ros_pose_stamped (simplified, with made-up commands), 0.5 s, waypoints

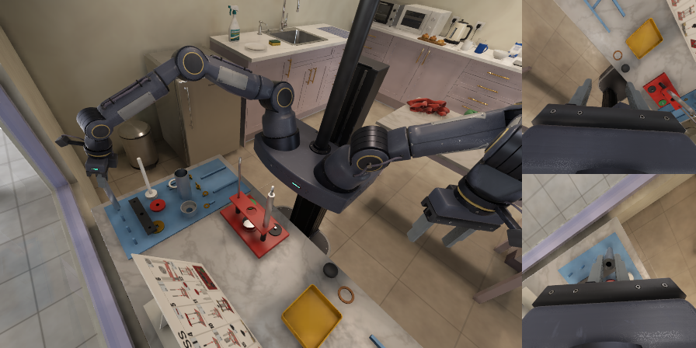R 693 -348 160, 21 -12 -97, -50 -87 0, 19. L 253 441 366, 0 0 -100, 65 -76 0, 63. Base. Camera 713 362 762, -53 -48 -70, -73 67 9
right_pose: {position: {x: 0.6927, y: -0.3483, z: 0.1602}, orientation: {x: 0.959, y: -0.256, z: 0.118, w: 0.031}}
right_gripper: {position: 0.0187}
left_pose: {position: {x: 0.2530, y: 0.4406, z: 0.3655}, orientation: {x: -0.939, y: -0.345, z: 0.001, w: 0.000}}
left_gripper: {position: 0.0631}
base: {forward: 0.0000, left: 0.0000, turn_left: 0.000}

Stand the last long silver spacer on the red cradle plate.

right_pose: {position: {x: 0.6516, y: -0.3134, z: 0.2288}, orientation: {x: 0.965, y: -0.233, z: 0.119, w: 0.028}}
right_gripper: {position: 0.0153}
left_pose: {position: {x: 0.2529, y: 0.4409, z: 0.3654}, orientation: {x: -0.939, y: -0.345, z: 0.001, w: 0.000}}
